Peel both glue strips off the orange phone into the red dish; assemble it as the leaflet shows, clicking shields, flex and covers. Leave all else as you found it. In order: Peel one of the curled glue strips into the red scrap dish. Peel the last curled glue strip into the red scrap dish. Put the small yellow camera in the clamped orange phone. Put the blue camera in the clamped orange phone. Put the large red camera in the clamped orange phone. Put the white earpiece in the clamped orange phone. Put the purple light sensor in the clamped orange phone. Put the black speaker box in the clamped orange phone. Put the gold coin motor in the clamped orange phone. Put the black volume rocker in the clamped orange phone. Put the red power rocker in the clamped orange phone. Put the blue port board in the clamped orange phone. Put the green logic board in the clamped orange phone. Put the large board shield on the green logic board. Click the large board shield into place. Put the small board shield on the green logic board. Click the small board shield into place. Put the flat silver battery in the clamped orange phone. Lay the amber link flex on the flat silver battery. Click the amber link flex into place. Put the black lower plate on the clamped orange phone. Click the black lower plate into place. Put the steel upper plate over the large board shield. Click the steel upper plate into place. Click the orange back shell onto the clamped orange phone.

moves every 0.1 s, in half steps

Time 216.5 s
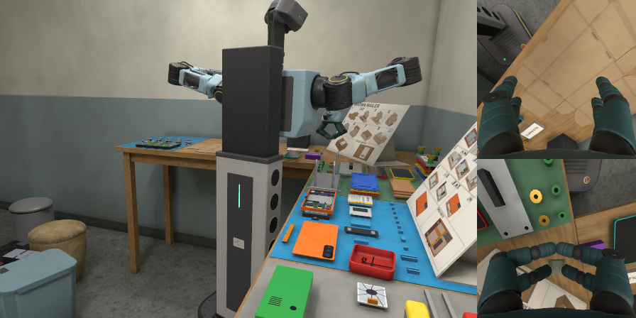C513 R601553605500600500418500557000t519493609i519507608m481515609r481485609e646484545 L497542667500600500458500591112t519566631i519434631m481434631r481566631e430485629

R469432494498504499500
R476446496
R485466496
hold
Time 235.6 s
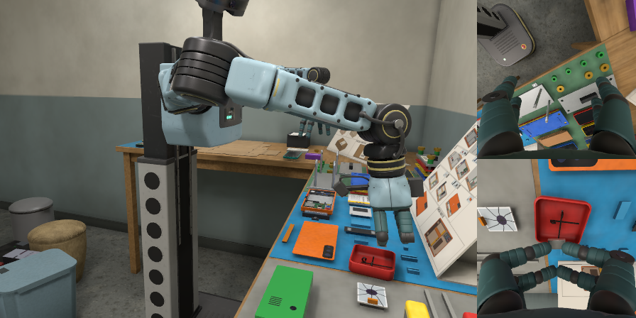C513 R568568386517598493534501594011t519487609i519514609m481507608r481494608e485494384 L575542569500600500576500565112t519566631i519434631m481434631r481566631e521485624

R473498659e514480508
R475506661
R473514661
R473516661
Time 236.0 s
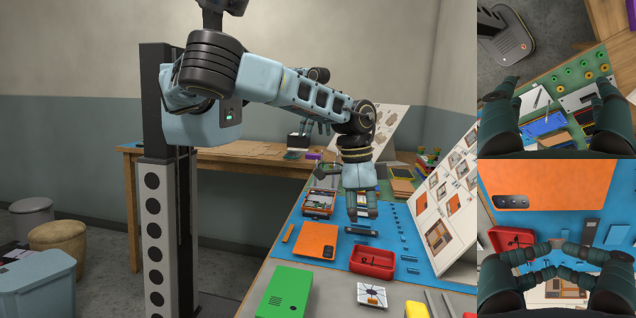C513 R565568407517598493534501594011t519487609i519514609m481507608r481494608e488492385 L575542569500600500576500565112t519566631i519434631m481434631r481566631e521485624

R474518655
R476518649e567492535
R478516635
R480516621
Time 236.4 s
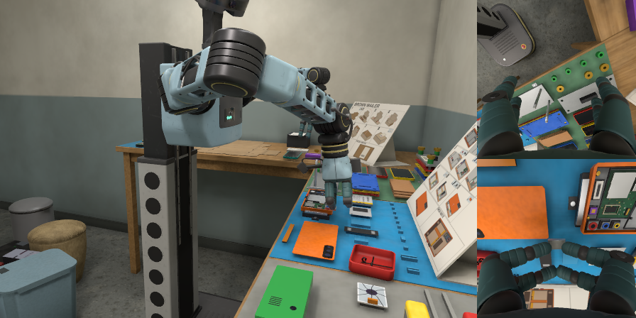C513 R561571434517598493534501594011t519487609i519514609m481507608r481494608e498490390 L575542569500600500576500565112t519566631i519434631m481434631r481566631e521485624

R483514601
R486514583
R490512559
R493512542
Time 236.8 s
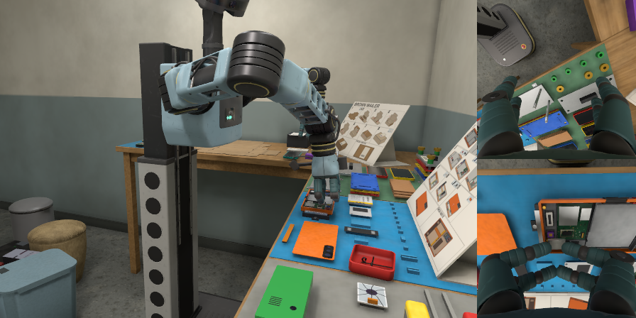C513 R559573449516598494534501594011t519487609i519514609m481507608r481494608e506491396 L575542570500600500576500565112t519566631i519434631m481434631r481566631e521485624

hold
hold
R498502501
hold
hold
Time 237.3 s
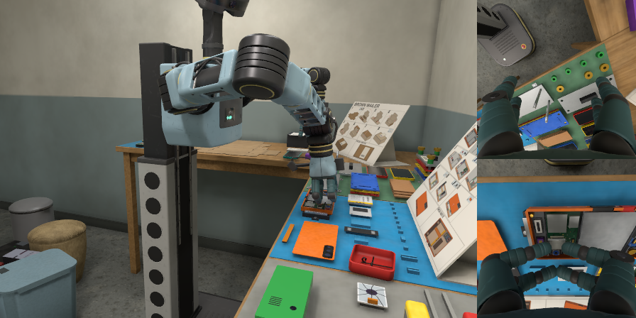C513 R558575452516598494534500594011t519487609i519514609m481507608r481494608e508492397 L575542570500600500576500565112t519566631i519434631m481434631r481566631e521485624

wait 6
R500504500
R500508500
R500512500
R500512500
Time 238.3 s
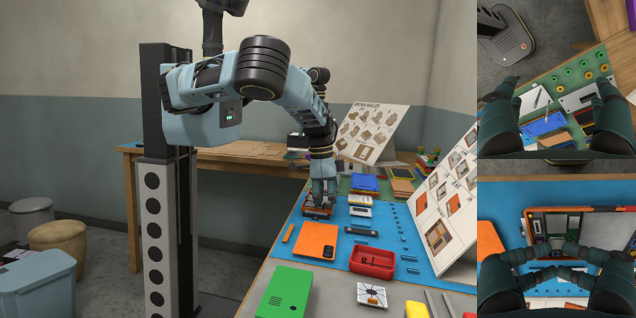C513 R558576452516598494534500594011t519487609i519514609m481507608r481494608e508492397 L575542570500600500576500565112t519566631i519434631m481434631r481566631e521485624

hold
R498506499t500503499i500496498m500499499r500501499
Rt500501500i500499500
Rt500499500i500501500m500501500r500499500
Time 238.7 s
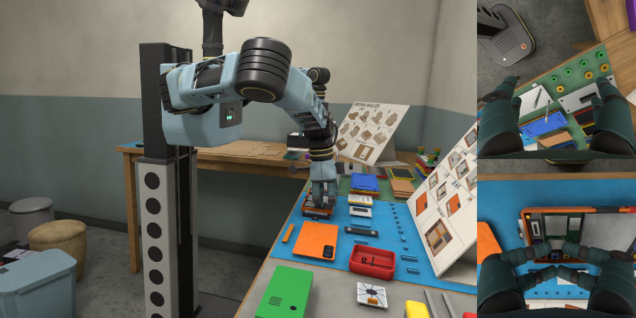C513 R559577452516598494534500594011t519487609i519514609m481507608r481493608e509493398 L575542570500600500576500565112t519566631i519434631m481434631r481566631e521485624

Rt500496500i500503500m500503500r500497500
Rt500494500i500506500m500505500r500495500
Rt500496500i500505500
Rt500499500i500501500m500507501r500493501
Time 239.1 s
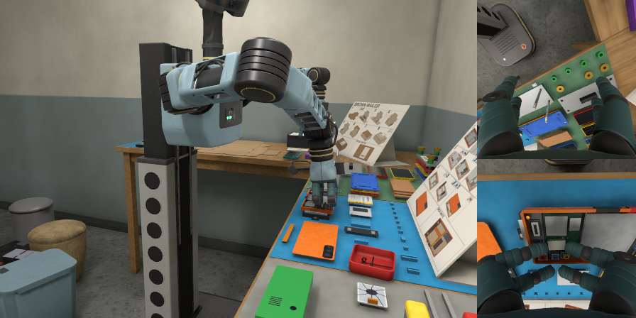C513 R559577452516598494534500594020t519482609i519518609m481510608r481490608e509493398 L575542570500600500576500565112t519566631i519434631m481434631r481566631e521485624

Rt500501500m500506501r500494501
R498498499
R498494499r500497500
R496490499
